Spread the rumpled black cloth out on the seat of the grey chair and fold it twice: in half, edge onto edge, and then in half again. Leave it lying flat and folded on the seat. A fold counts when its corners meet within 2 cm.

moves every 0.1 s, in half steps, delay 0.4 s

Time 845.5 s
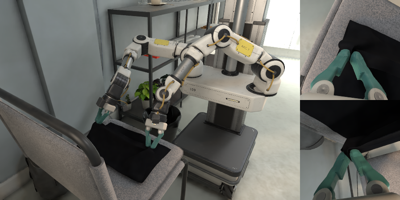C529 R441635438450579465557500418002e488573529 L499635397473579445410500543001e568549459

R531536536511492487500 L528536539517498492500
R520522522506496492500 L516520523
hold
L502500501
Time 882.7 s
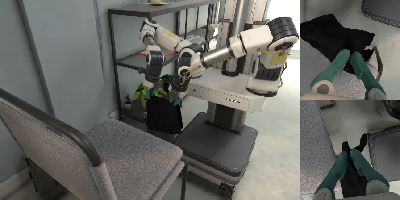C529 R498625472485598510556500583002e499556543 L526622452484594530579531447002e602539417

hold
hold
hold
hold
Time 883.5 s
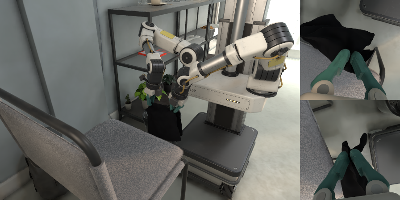C529 R499633472486598510558500581002e498559542 L526630452484594530577531445002e599542416

hold
hold
hold
hold
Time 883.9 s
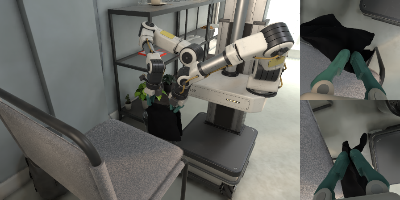C529 R499633472486598510558500581002e498559542 L526630452484594530577531445002e599542416

hold
R484500475 L484500475
R465502449 L465502449
R453504433 L453504433
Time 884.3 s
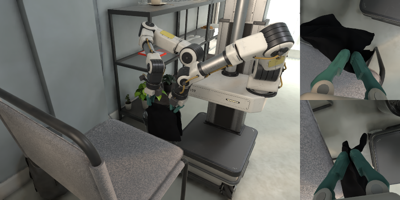C529 R499633472486598510558500581002e498559542 L526630452484594530577531445002e599542416

R453504433 L455506435e477530491
R455504435 L455506435e472520503
R455506435 L455508435e467518508
R454508435497500503500 L453510433495498503500
R454510435e485528446 L453510433491496506500
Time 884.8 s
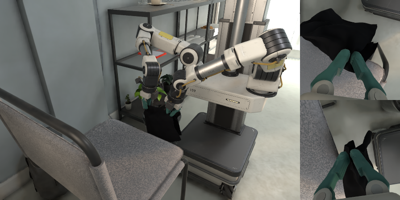C529 R493634464487599511558499581002e494560534 L520630444485594531578531445002e597547413

R454512435497500503500 L453512433488496509500
R454514435497500503500 L455516435488496509500
R454514435497500505500 L454518435488494509500
R455516435495500505500 L455520435486494510500
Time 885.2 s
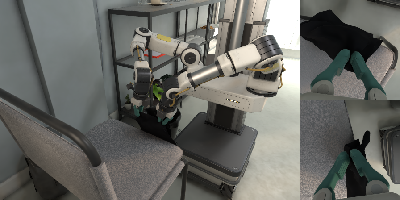C529 R484635451486599510558500581002e490563522 L511632431484594530578531445002e591551413

R456518437 L455520435484494512500
R456520438495500503500 L456524437483494514500
R456522438495500505500 L456526437479492515500
R459524440493500506500 L456528438479490515500
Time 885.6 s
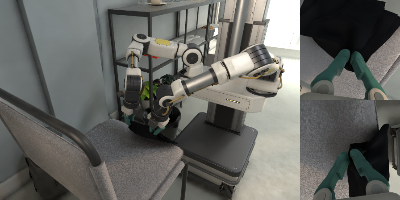C529 R475638438485599509558501581002e488569510 L501636417479595523578531445002e586559414

R460524444493500506500 L459528442479492515500
R461524448493500506500 L462528443479492515500
R466522451 L463526449483494514500
R468522454 L466524453486494512500
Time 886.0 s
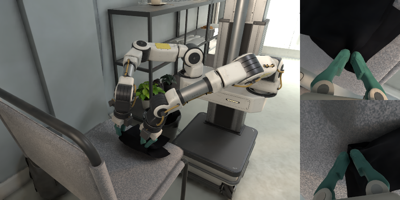C529 R466643425484598506558504581002e489574498 L492641404471595511578531445002e581566415

R471522456497500503500 L469524456488494509500
R475518463 L474520461490496509500
R484510477 L484512477493498506500
L496504491497498503500
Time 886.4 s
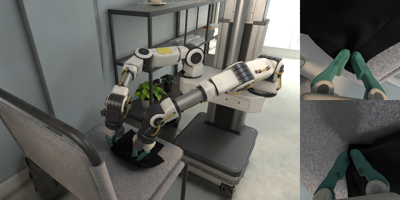C529 R458648415481598503558508581002e492580486 L484647393462592498577531445002e576575418

R500498500
R500498502499500502500
hold
hold
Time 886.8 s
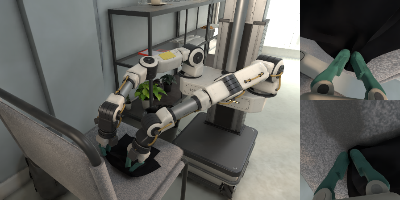C529 R453652407481598502558510581002e498586475 L479651386458590491577531445002e571588424

hold
hold
hold
L504496501
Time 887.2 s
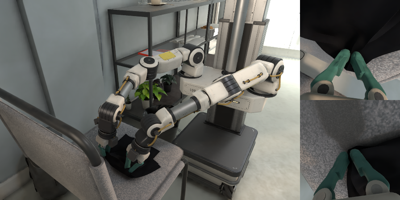C529 R453652407480598501558511581002e498586476 L479651385457590490578531445002e570588424

hold
L502496501
hold
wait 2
R499466496499500502500 L499464496495498503500
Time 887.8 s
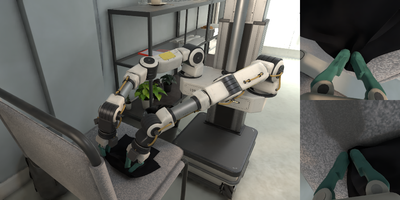C529 R452652407480598501558511581002e498586476 L479651385457590490578531445002e571588424

R494434491497500503500 L496432491491496506500
R493418489495500503500 L495414489490496509500
R491422488493500504500 L493418489490496509500
R491424488493500506500 L493420487490496509500
R491426488495500505500 L493422487489496507500
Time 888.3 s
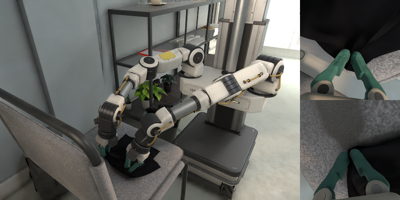C529 R452651407479598501558511581002e498585476 L478650385457589489578531445002e571586423

R493428487495500505500 L493426487489496507500
R491430488493500506500 L491428488489496507500
R491434490493500506500 L491430488490496509500
R491436490493500504500 L491430488490496509500
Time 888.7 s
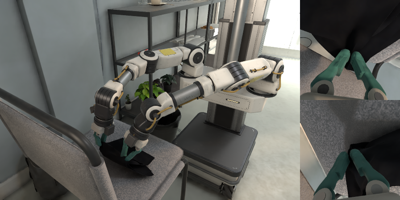C529 R450635404477597497558516580002e498578476 L476633383452586481577531445002e573573421

R491438488493500506500 L491434488489496507500
R491442488495500505500 L493440489491496506500
R496462493497500503500 L496460493
hold
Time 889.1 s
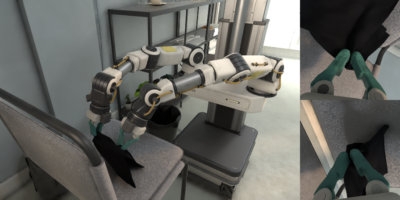C529 R448621402473596493557521579002e499573475 L474619380449582474578531445002e574567423

hold
hold
R502498501 L502498501
hold
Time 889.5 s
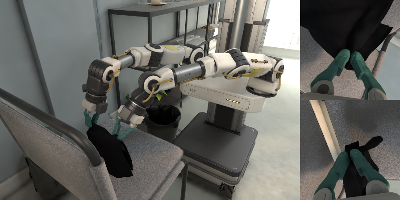C529 R446610399471595490556526579002e503570471 L473607378446578468578531445002e573564424

hold
hold
hold
hold
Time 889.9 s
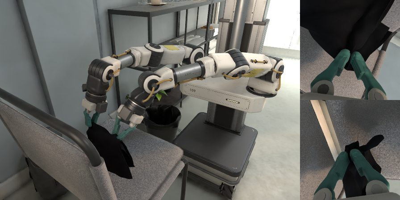C529 R446610399471595489556526579002e503570471 L472607377446578468578531445002e573565425

hold
hold
hold
hold
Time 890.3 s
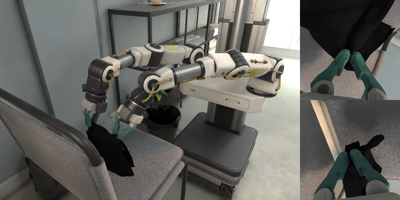C529 R446610399471595489556526579002e503570471 L472607378446578468578531445002e573565425

hold
hold
hold
hold
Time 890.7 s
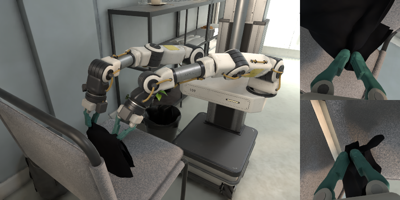C529 R446610399471595489556526579002e503570471 L472607378446578468578531445002e573565425

hold
hold
hold
hold
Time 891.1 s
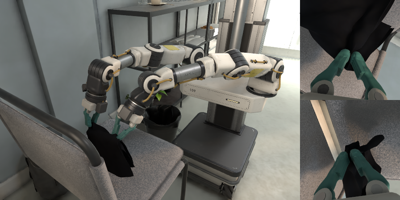C529 R446610399471595489556526579002e503570471 L472607378446578468578531445002e573565425

R484502477486500512500 L486502477488496509500
R469508456476500518500 L471508458479492515500
R472520459472500521500 L475520463477490516500
R485526481474500521500 L489528482484492512500
R504534509479500515500 L508534506497500503500
R521536528486498510500e454496581 L523538527511506493500
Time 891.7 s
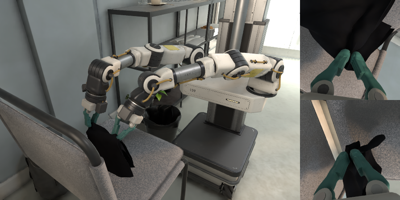C529 R445611398469594487556529578002e503570471 L471607376445576466577531445002e572567425

R536526549493498504500 L538528548523508484500
R548512563 L548514564528510479500
R555506573501500498500 L555504575530512478500
R558506579505500497500 L558504581528512481500e540450478
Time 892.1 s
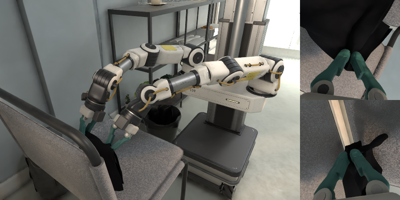C529 R441616393458586472551549571002e497571479 L468613372442568456578531445002e570571426

R556512579509500494500 L559510583525510484500e538456480
R556518579512502491500 L558516581521508485500
R553528574514502490500 L555528573514506488500
R550538570514500490500 L549540568509504494500
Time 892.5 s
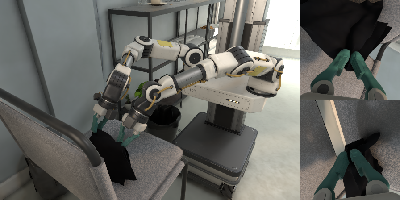C529 R450620404456584468549552570002e491566497 L476618383448581472578531445002e577560422

R544552563512500491500 L544556562
R540562556512500491500 L540566556500500500500
R536566549512500491500 L536568549497500503500
R531562542510500491500 L531564542495498503500
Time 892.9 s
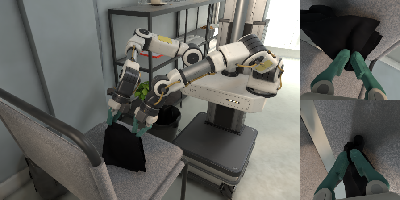C529 R461624420460588474552545573002e490561509 L487621399455588486578531445002e584551420

R527558537511500493500 L527560535491496506500
R524554531509500494500e492526502 L524558531489496507500
R521552526507500494500 L521556526489496507500
R516548523507500494500 L517552521491496506500
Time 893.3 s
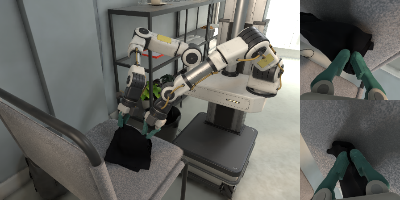C529 R469636431465592481554536576002e490562515 L495634410455588486577531445002e585546424

R512530514 L509530510
hold
L501498498498498500500
hold
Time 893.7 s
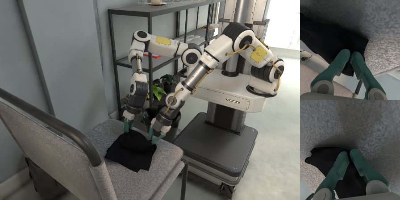C529 R473648437470594487556529578002e488566516 L500647416452585480577531445002e576544439

hold
L502500501
hold
hold
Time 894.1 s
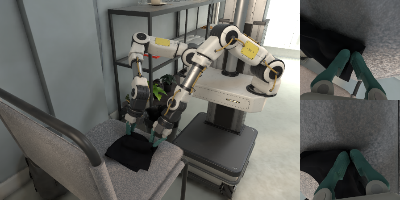C529 R475652439471595489556527579002e488568515 L501651418450584478577531445002e571546450

hold
hold
hold
hold
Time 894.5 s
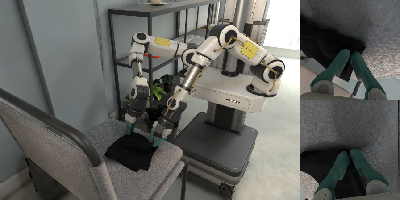C529 R474652439471595489556527579002e488568515 L501651418450584477578531445002e571546451

L500500498
hold
L502498500
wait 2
R491464480500490500500 L500466490503492497500
R484428459500480500500 L496428476507482496500
R484408444500474500500 L497400464510476498500
